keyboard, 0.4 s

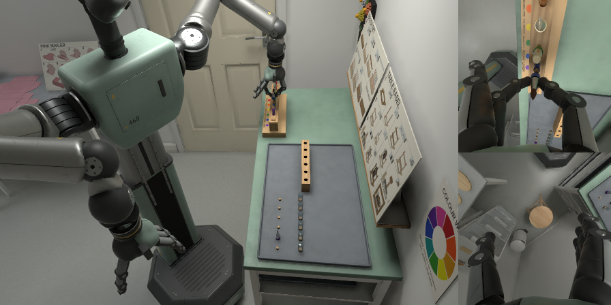R -266 690 361, 0 100 0, 72 0 70, 126, tips 0 -75 145, 23 74 147, 0 74 147, -23 74 147. L 92 926 1286, -7 100 2, 99 8 -14, 7, tips 0 14 144, 23 -84 143, 0 -11 146, -23 -83 144. Base. Camera 1114, -9 70 71, 99 12 0

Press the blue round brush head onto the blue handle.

L> f14 w2 l1 x7
